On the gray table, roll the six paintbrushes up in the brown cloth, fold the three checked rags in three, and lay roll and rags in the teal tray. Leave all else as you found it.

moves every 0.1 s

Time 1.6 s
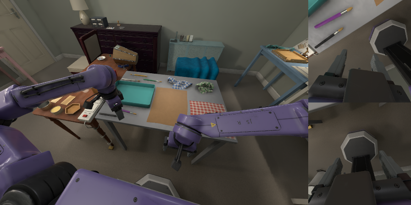C549 R527621286500600500597500477094e603536269 L456605326501600499558499419062e382558286

L493510526501521500495
L493509526500520500500
L493509527501520500495
L493509526501521500500e504506508
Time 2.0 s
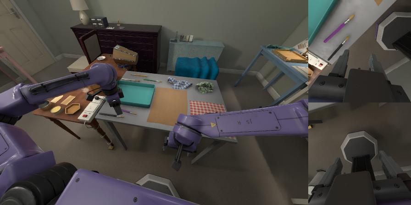C549 R527621286500600500597500477094e603536269 L454609336501600500537499407052e384558289

L492509526501521500496
L492509526500521500500
L493509526500521500495
L493509526501521500500
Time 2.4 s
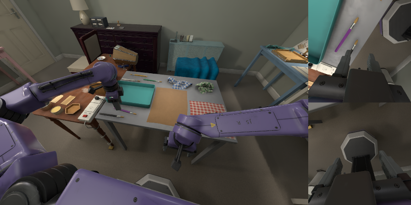C549 R527622286500600500597500477094e603536269 L451612345500600499511499401043e385560292

L493509526501521500496
L493510526501521500500
L493510526501520500497
L494509524501519500500
